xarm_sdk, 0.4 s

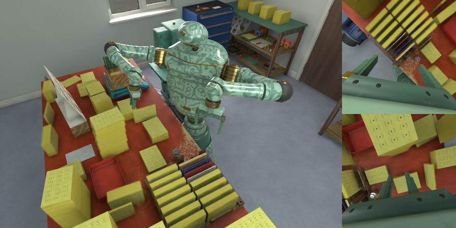R 378 -259 328, 20 -14 -97, -59 -81 0, 33. L 408 246 412, 24 0 -97, 1 -100 0, 110. Base. Camera 1085 474 1156, -62 -40 -68, -51 86 -4
right.set_servo_cartesian([377.9, -259.0, 328.5, -179.9, -13.9, -35.9])
right.set_gripper_position(251)
left.set_servo_cartesian([408.4, 245.7, 412.1, 179.9, -14.1, 0.8])
left.set_gripper_position(850)
base.move(0.0, 0.0, 0.0)

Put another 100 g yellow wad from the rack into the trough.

right.set_servo_cartesian([377.2, -258.8, 329.0, -179.9, -14.0, -35.9])
left.set_servo_cartesian([407.6, 246.0, 412.3, 179.8, -14.1, 0.8])
base.move(41.5, 71.3, 10.9)
